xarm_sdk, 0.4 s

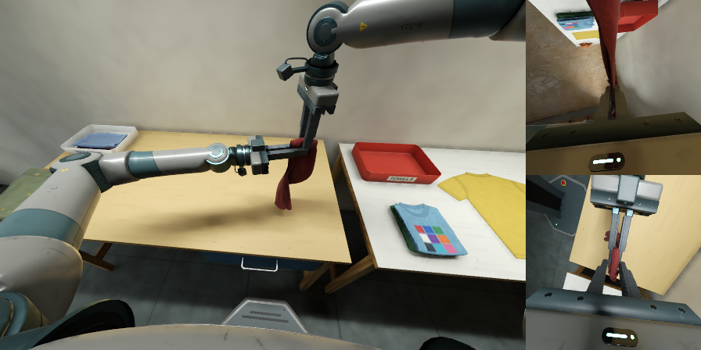R 565 -80 1152, 0 -1 -100, 97 25 0, 28. L 567 -78 1118, 25 -97 0, 97 25 0, 8. Base. Head 5 48. Camera 135 7 1472, 66 6 -75, 9 -100 0
right.set_servo_cartesian([565.3, -79.8, 1152.4, -179.9, 0.4, 104.4])
right.set_gripper_position(188)
left.set_servo_cartesian([567.0, -78.1, 1118.0, 177.2, 89.9, 101.4])
left.set_gripper_position(52)
base.move(0.0, 0.0, 0.0)
head.move(5.1, 48.0)

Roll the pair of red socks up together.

right.set_servo_cartesian([569.0, -89.6, 1194.5, -180.0, 0.3, 104.4])
right.set_gripper_position(453)
left.set_servo_cartesian([566.8, -78.2, 1118.1, 153.8, 89.9, 78.0])
left.set_gripper_position(43)
base.move(0.0, 0.1, 0.0)
